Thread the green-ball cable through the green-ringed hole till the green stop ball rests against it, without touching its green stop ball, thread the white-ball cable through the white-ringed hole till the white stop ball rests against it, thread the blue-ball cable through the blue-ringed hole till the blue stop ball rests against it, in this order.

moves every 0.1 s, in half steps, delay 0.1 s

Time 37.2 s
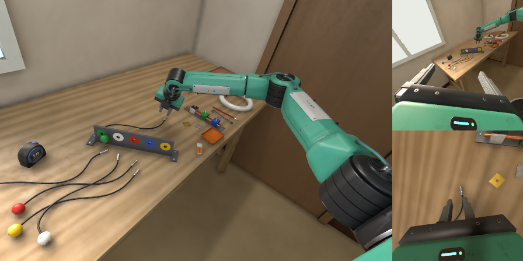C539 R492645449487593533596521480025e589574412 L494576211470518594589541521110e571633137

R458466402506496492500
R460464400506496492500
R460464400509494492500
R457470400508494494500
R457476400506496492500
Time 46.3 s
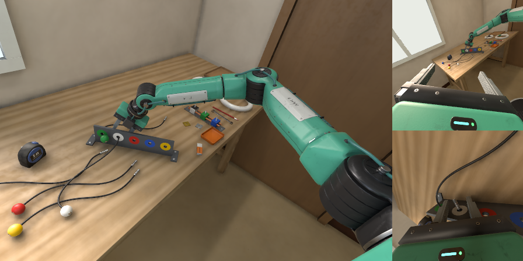C539 R455650410456590504589545493044e569572408 L494576211470518594589541521110e572633136

hold
R503496497
hold
hold
R500498497
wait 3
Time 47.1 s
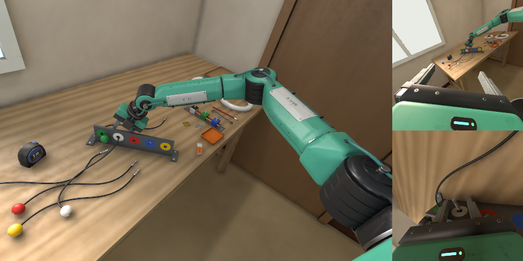C539 R455651410455589504589545493044e568572408 L494576211470518594589541521110e572633136

R503496497500498500460
R503496497500498500460
R502496499500500500462
hold
hold
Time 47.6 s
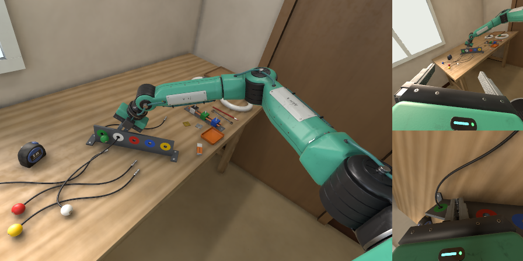C539 R455651410455589503589545494007e568572408 L494576211470518594589541521110e572633136

hold
R508488512
R517474538503500497500
R530464566508502494500
R541462586509502492500
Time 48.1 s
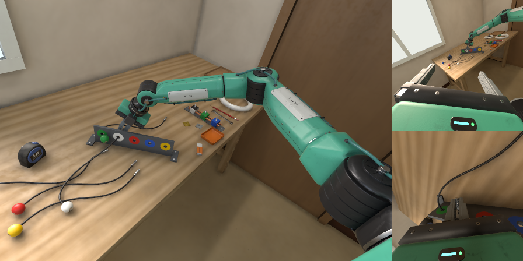C539 R456648415457590505590544494007e569572408 L494576211470518594589541521110e572633136

R553466596511502491500e529504507
R563480599512502490500e529508507 Le497502503
R566494596514504488500
R566498596514504488500
R569502596515504487500
